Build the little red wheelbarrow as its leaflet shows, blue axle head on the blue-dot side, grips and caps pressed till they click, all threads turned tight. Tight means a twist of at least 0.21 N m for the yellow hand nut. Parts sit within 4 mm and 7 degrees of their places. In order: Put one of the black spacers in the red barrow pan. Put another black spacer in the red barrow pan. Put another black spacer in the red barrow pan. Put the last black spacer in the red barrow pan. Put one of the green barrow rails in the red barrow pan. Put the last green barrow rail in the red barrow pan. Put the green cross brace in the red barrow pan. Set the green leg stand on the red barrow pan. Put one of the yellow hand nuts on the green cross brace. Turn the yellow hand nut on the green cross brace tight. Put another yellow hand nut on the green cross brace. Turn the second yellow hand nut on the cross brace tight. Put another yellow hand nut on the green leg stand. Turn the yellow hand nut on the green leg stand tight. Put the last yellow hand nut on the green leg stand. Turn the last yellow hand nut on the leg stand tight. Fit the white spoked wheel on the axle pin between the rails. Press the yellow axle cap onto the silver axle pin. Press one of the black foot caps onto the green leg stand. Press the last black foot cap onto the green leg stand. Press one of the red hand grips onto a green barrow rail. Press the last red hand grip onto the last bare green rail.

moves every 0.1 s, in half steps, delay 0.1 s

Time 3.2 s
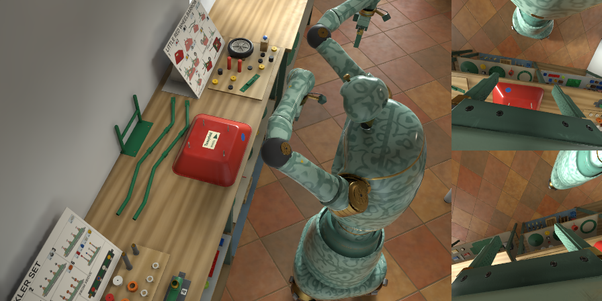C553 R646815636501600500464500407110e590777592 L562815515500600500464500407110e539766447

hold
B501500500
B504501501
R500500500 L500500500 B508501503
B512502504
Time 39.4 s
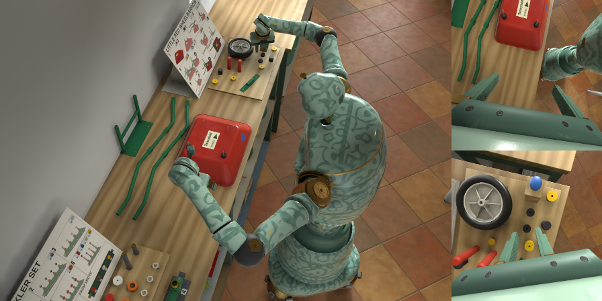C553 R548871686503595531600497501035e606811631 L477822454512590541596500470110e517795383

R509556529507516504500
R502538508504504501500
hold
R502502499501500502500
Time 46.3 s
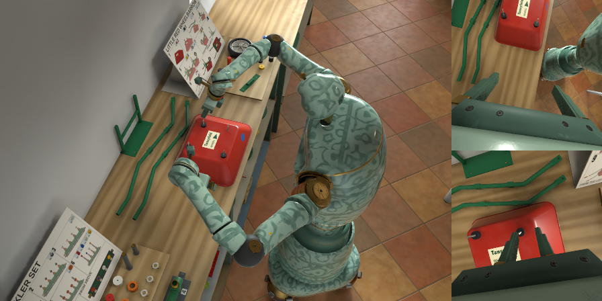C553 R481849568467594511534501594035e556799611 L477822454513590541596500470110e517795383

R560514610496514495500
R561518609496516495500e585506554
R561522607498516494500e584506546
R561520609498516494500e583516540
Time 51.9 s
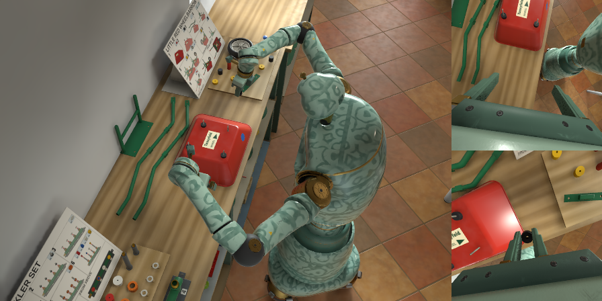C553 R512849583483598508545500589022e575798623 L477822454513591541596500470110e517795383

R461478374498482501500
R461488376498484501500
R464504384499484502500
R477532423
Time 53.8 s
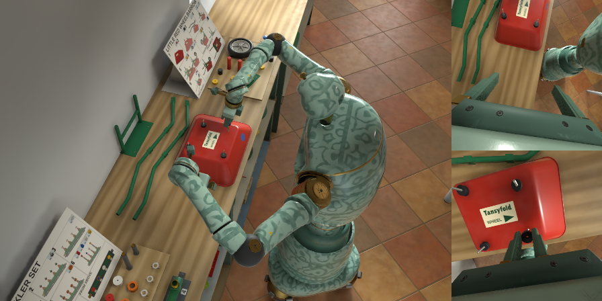C553 R501854550482598505530501595022e552800607 L477822454513590541596500470110e517795383

R501516498
R500514500
R500510500
hold
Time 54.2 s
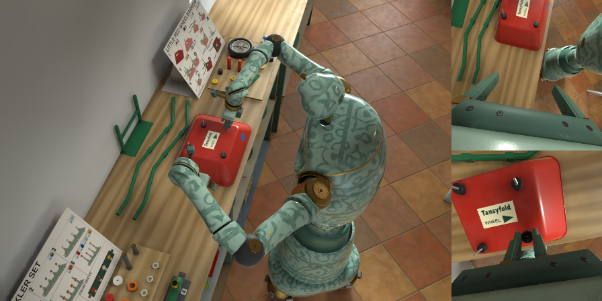C553 R501857550481598506530500596022e551801607 L477822454513590541596500470110e517795383

hold
hold
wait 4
R501518498
R499536498
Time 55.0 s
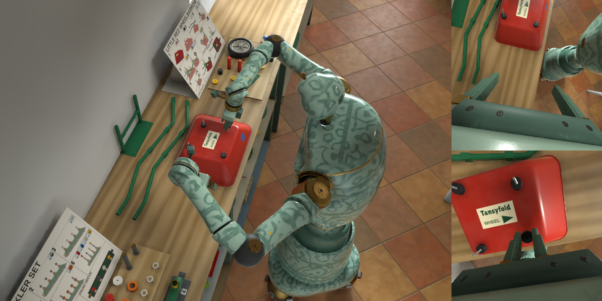C553 R501859550482598506530500595022e551802607 L477822454513590541596500470110e517795383

R500538500
R500528500
R500516500
R500506500500500500513
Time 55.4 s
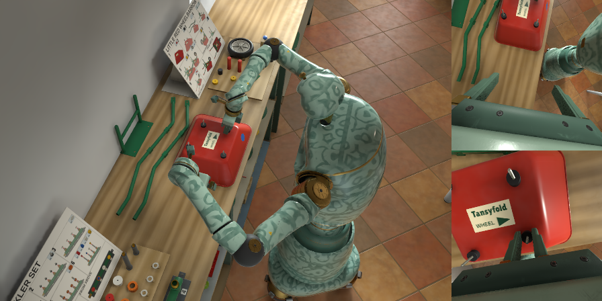C553 R501866550482598506530500595022e550806607 L477822454513590541596500470110e517795383

hold
hold
R502498499
R502492499
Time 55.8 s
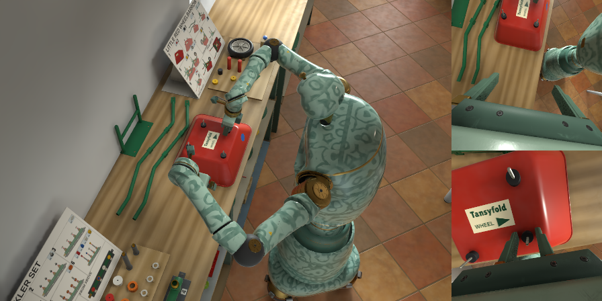C553 R501866550482598506530500596035e550806607 L477822454513590541596500470110e517795383

R502462499
R503432503498498501500
R508410519499488502500
R515410537497474505500
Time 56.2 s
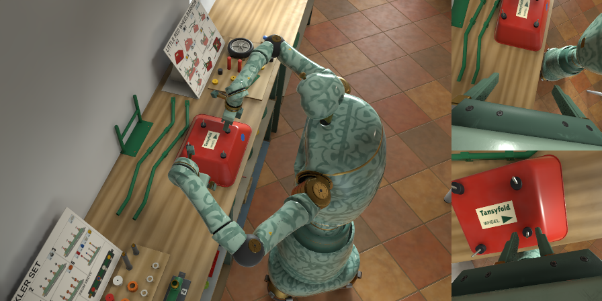C553 R502853551481598504526501597035e553799609 L477822454513590541596500470110e517795383

R525432564494456508500
R532458588493440511500
R536472600493432512500
R538476599494432516500
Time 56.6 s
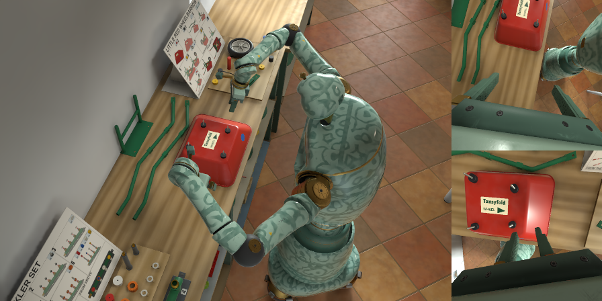C553 R508842568474596491486505599035e574798623 L477822455513590541596500470110e517795383

R537476597495432518500
R537474596497434520500
R531478583499444519500
R524482566499456517500
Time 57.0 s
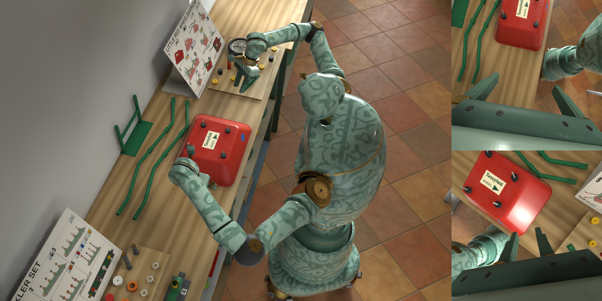C553 R516837588468592476442501582035e598803630 L477822454513590541596500470110e517795383

R513490536499474511500
hold
R500500500
hold
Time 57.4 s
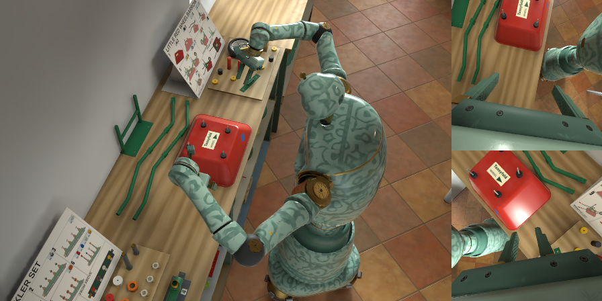C553 R517836593467590472433499574035e602805630 L477822454513590541596500470110e517795383

hold
B503505500
B508514500
B514523500
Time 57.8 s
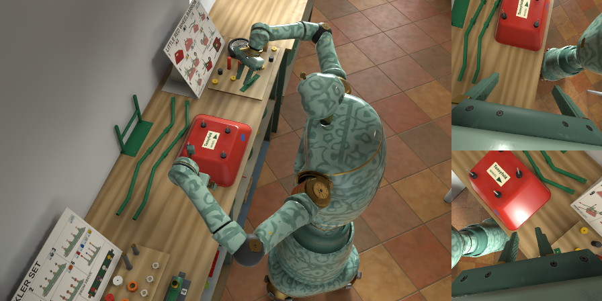C553 R516836592467590472433499574035e600805628 L475821453512591540596500470110e515795381

B518531500
B521536500
B522538500
B522538500
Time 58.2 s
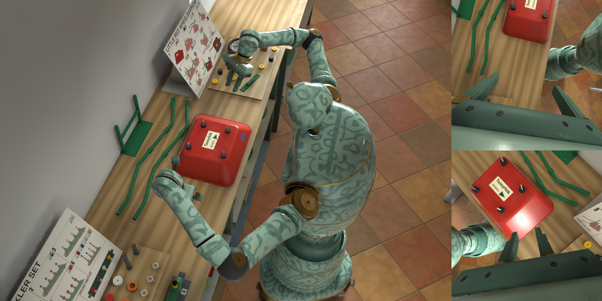C553 R503836580467590472433499574035e587805617 L462822441513590541596500470110e502795369

B520534499
B516527500
B511519500
B505509500
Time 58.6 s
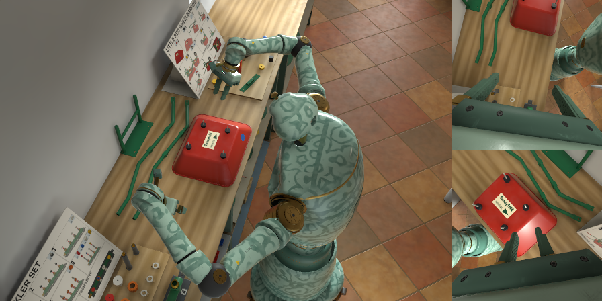C553 R492836570467590472433499575035e577805608 L452822431513590541596500470110e492795360

R505498503
hold
hold
hold
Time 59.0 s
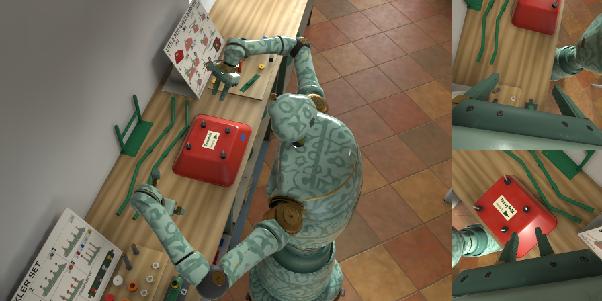C553 R492836570467590472433499575035e577805607 L451822431513590541596500470110e492795360

hold
hold
R472518483501494498500 L507514529499494482460
R440540466501490496489 L512530561499488463460
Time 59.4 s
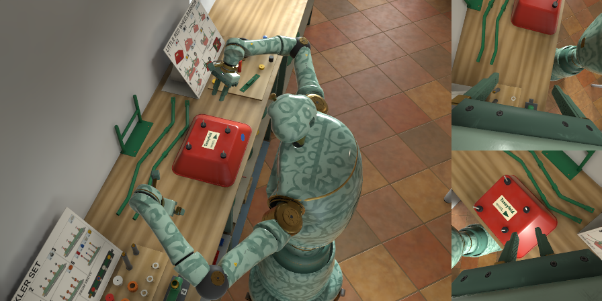C553 R490837569468590472432499573035e574804607 L452822433516590541596495472099e490795361

R416556456500486494500 L510542585497486447460
R409560452500484494500 L513544594495484441460
R408562450502484493500 L517544599493484440500
R406562449502484493500 L517542599490484438500
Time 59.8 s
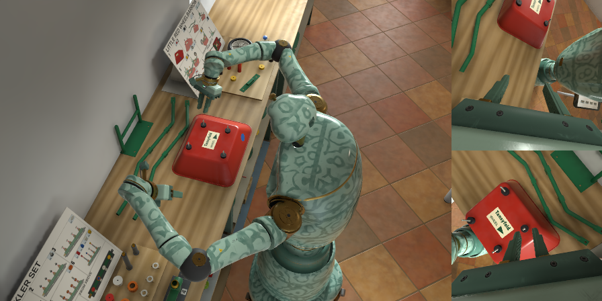C553 R471850559477592469424503565024e551806601 L455832453547578541588455484070e477799378

R404562449501484496500 L515540594487486441500
R405562447501484496500 L514538590485488444500
R407564446500484494500 L511532574486492454500
R410566449499486496500 L510524555490494465500
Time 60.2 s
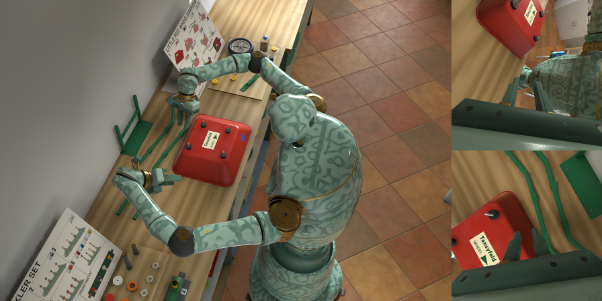C553 R451863548486593467417507555024e528810587 L458840472572558538564423497031e469807399

R432574462499488498500 L507512529495496483500
R457576475502492499500
R480562489
R495542497501500502500
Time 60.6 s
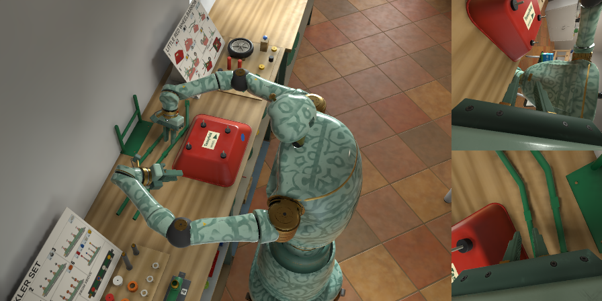C553 R440878542490594467414509550024e516818573 L458842475576553538557418500031e468809403

R501522502
hold
hold
hold
hold
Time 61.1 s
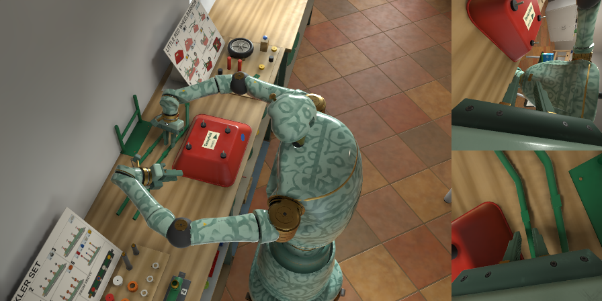C553 R440881542490594467414508550024e517820573 L458842475576553538558418500031e468809403

hold
L499498498
hold
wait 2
R499514498
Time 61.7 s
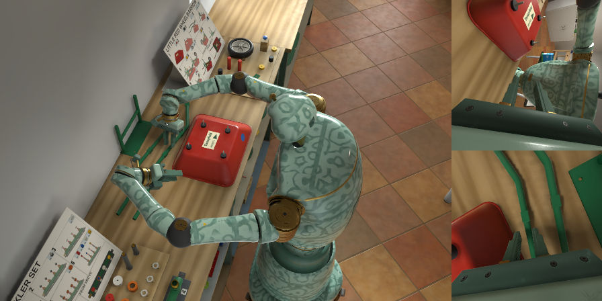C553 R440881543490594467414508550024e517820573 L458842475576553538557418500031e468809403

R499526498
R500530500499500498500
R500524500
hold
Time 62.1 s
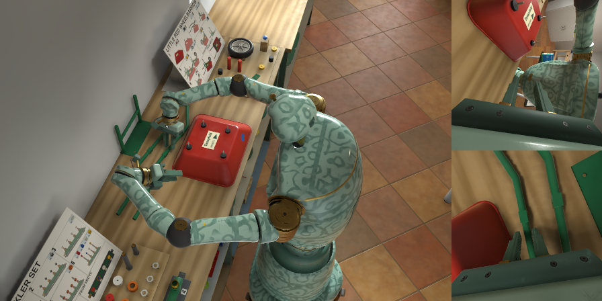C553 R440886543491594466414509550024e516823571 L458842475576553538558418500031e468809403

R502502499500500500477
hold
hold
hold
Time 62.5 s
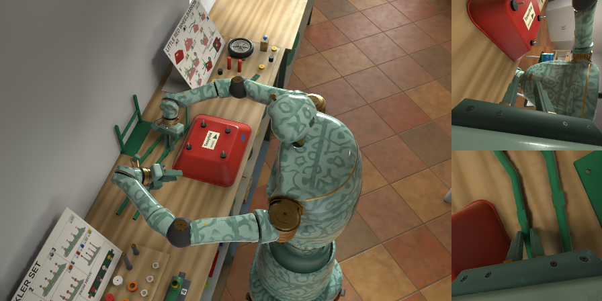C553 R440887542491594466414509550015e516824571 L458842475576553538558418500031e468809403

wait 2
R500492500
R500458500
R502416499
R504382501
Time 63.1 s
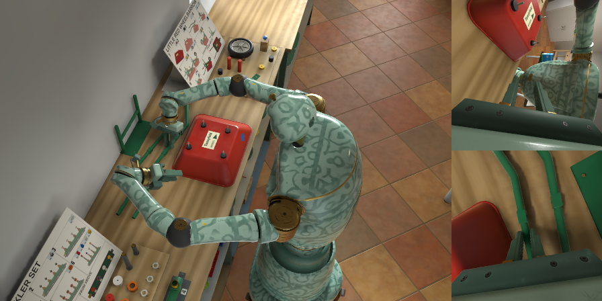C553 R440879543490594467414509550015e516819573 L458842475576553538557418500031e468809403

R507372504
R516374520 L502500499
R530388543
R548416571
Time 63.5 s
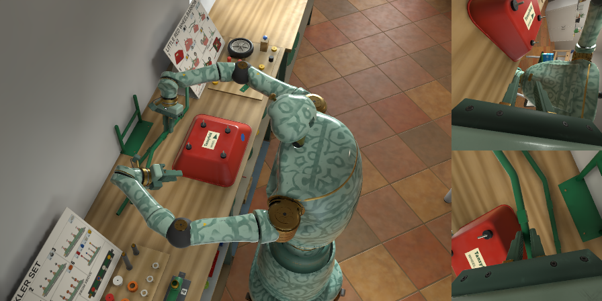C553 R443854547490594467414509550015e520805578 L458842475576553538557418500031e468809403

R563446594
R573474606499500502500
R579488604500496506500
R591496590503488516500
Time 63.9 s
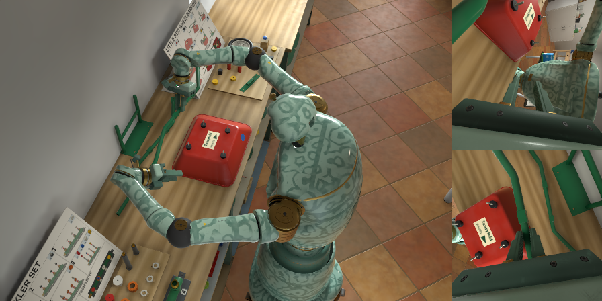C553 R458847568488594467413506549015e536802592 L458842475576553538557418500031e468809403

R598498565506478527500
R593496504508468541500
R578494439510460547500
R552494395509464543500
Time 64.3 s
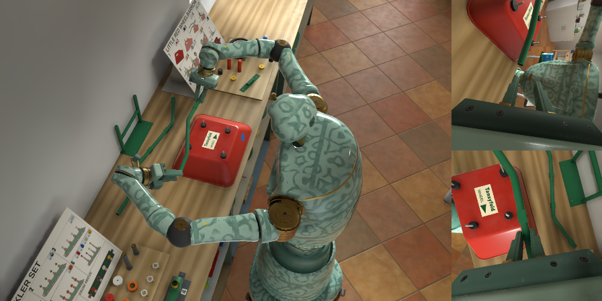C553 R476846570470590469407478528015e562806605 L458842475576553538557418500031e468809403

R528496375508472533500e518506505
R511496369507480525500e480494496
R505496369507482523500e454492486
R503496382504484520500e450494486
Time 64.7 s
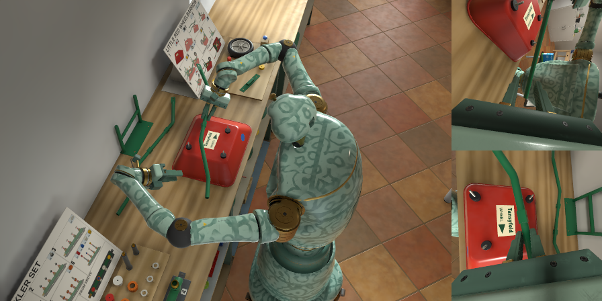C553 R479846543456584469410457511015e560806605 L458842475576553538557418500031e468809403

R503496403503486516500 L504498505
R502496443 L510498533e498494521
R500496479499496504500 L519496563502500499500
L527494590
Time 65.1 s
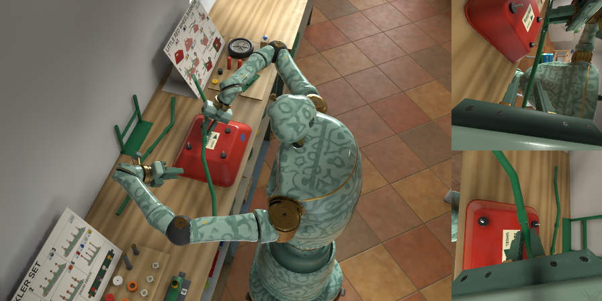C553 R479845530452582468413451504015e553805602 L460842482576553538557418499031e467808408

L530494602500500500500
L530494608
L531496605
R502498499 L533500599502500499500
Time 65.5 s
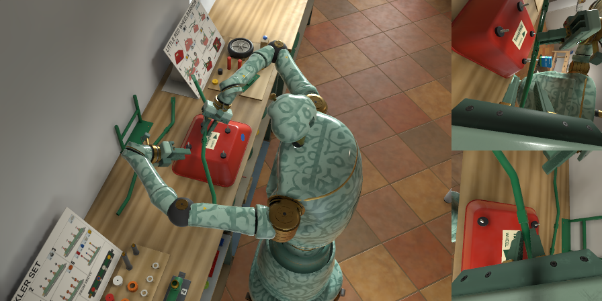C553 R479846530452581468413450504015e553805602 L466841504576553538557418499031e468809426

L535504583
L535510554
L531514528
L517510509
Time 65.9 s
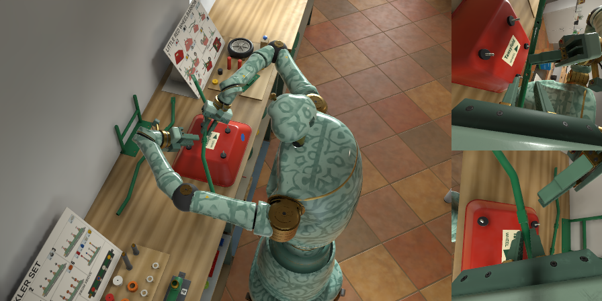C553 R479846530452581468413450504015e553805602 L473843517576552538557418499031e470812435

hold
hold
L516510506
L533520511
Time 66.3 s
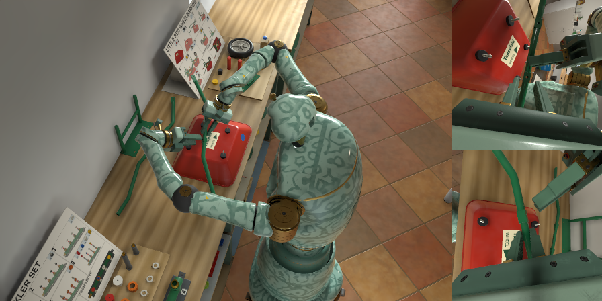C553 R479846530452581468413450504015e553805602 L475844518576552538557418499031e470813435

L533522513
L526518511
L516510506
L506502500500500500469
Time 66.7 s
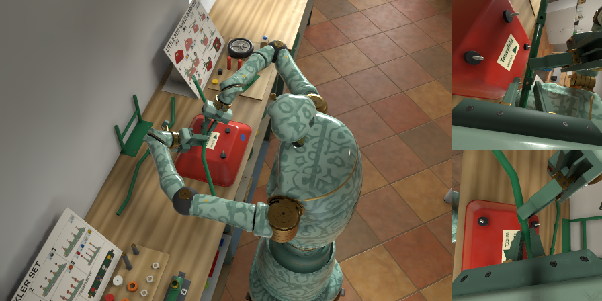C553 R479846530452581468413450504015e553805602 L481848520576552538557418499031e469816434

hold
hold
hold
hold
hold
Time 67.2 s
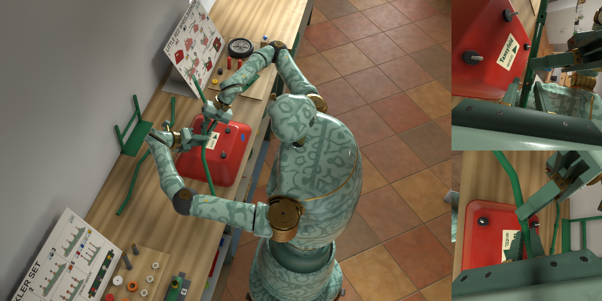C553 R479846530452581468413450504015e553805602 L481848520576552538557418498016e469816434

hold
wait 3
R502498499500500500517
hold
hold
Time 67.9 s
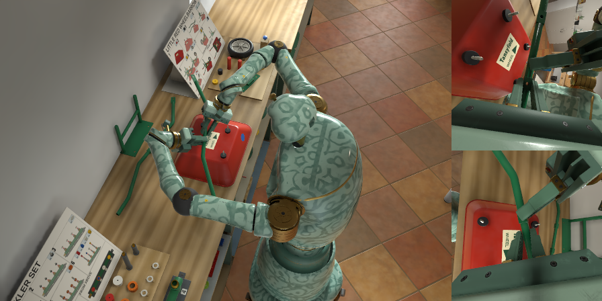C553 R479846530452582468413451504032e553805602 L480848520576552538557418499017e469816434

hold
R507488504
R520466513
R528452519
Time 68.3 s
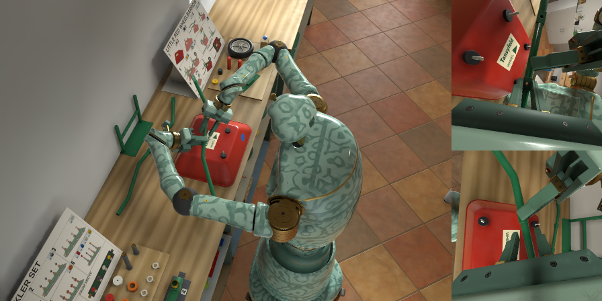C553 R480844531452582468413450504032e556804603 L480848520576552538557418499017e469816434

R530454516
R523456522 L516498497503500518500
R517452535499502498500 L538494493509500552500
R505454551499504496491 L555488490513502578500
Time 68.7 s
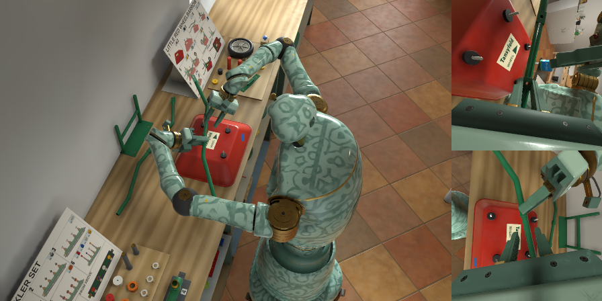C553 R486834536452581468413450505032e563801605 L482848520571559539565424498017e468812429

R476470574498508492500 L565482487511508593500
R446486591497512488500 L563488486505510594500
R423498594495514485500 L550514487501510581500
R410502583495516485500 L538536489498510557500e526428530
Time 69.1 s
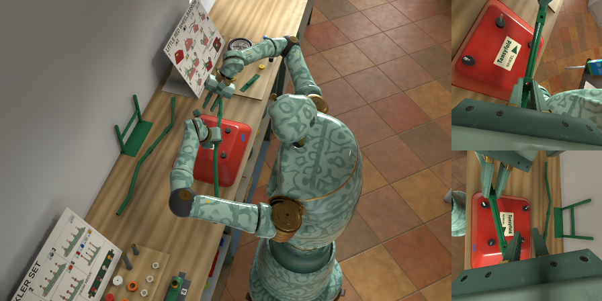C553 R479828552455584469411457512023e562801604 L495846518521588543598482490017e471790425

R397502562497518484500 L519542492498506528500e514474525
R386502538497520484500 L505536496e501502512
R380504510497522484500 L501520498
R381502487498522486500
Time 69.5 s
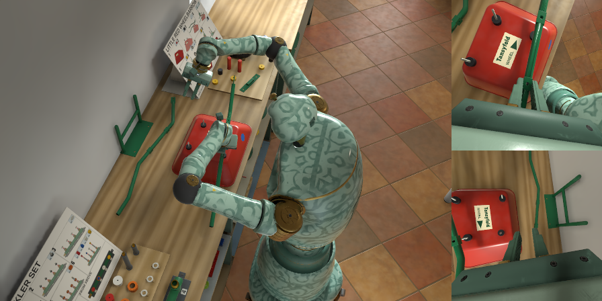C553 R456829564462588470408469525023e542797596 L499855517506591541599500486017e472787428

R387500463498520486500
R395506441500518487500
R404524430501518489500
R418548435501518489500
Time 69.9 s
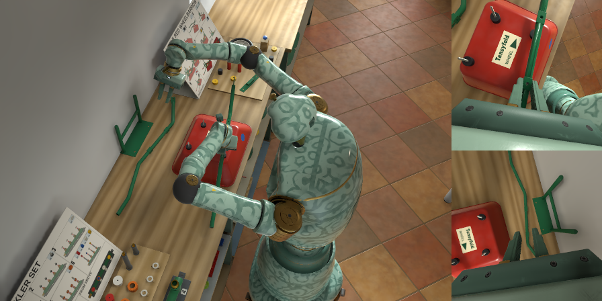C553 R433830556469591473410480538023e519795573 L499855517506591541599500486017e473787428

R447580453500516492500
R474602474500514494500
R491602492500512494500
R499580498501508496500
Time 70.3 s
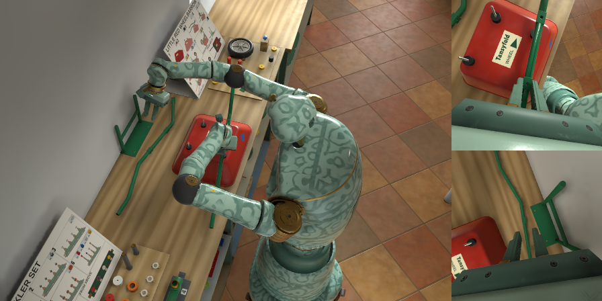C553 R423847548473593475413487548023e510805562 L499855517506591541599499486017e473787428

R501540498
hold
hold
hold
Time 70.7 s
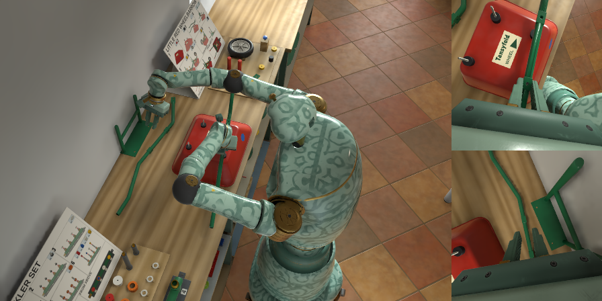C553 R423855548473593476414488550023e510807562 L499854517506591541599499486017e473787428

R500500500 L499508498501500502500
L499518498501498504500
L501520498
L502514499
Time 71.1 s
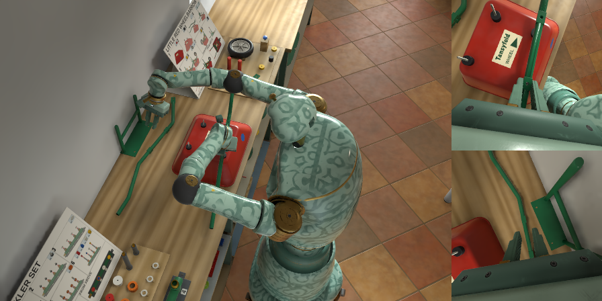C553 R423855548473593476414488550023e510807562 L499857517504591542599501487017e472788429

L500506500
hold
hold
hold
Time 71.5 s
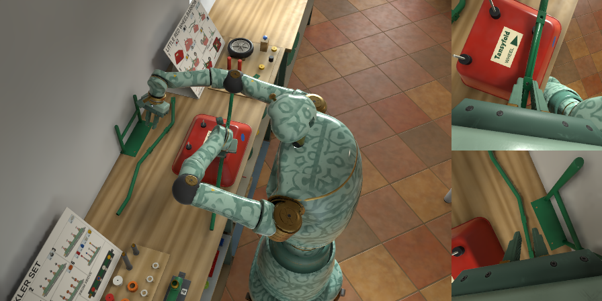C553 R423855548473593476414488550023e510807562 L499859517505591541599501487017e472789429

R502540499 L502510499
R502580499 L500522500
R500600500 L498524501
R500594500 L500518500
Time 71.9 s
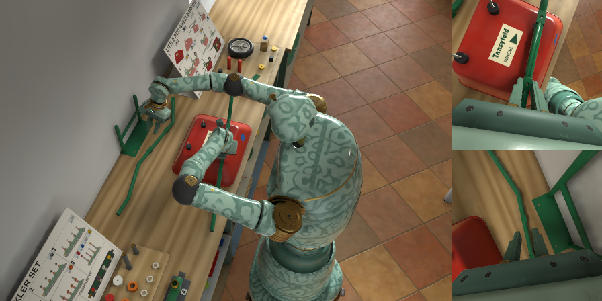C553 R423869548474593476414488550023e510815562 L499863517505591541599501487017e472791430

R504574499
R502546499 L502502499500500500514
R502522499 L500500500
hold
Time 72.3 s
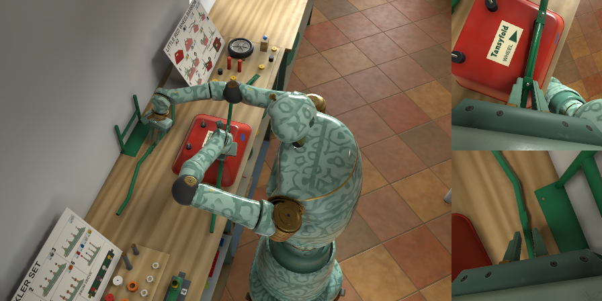C553 R423881548473593476414488550023e510821561 L499864517505591542599501487031e471792430

hold
L502494499
L501464498
L499430496499500498500
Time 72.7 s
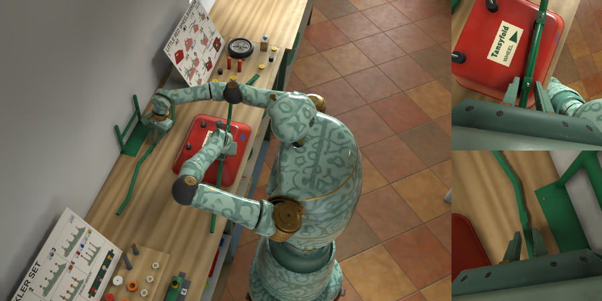C553 R423881548473593476414488550023e510821561 L499861517505591542599501487031e472790429

L487412483501498489500
L471412467501496477500
L451428446502496464500
L436450433501496454500
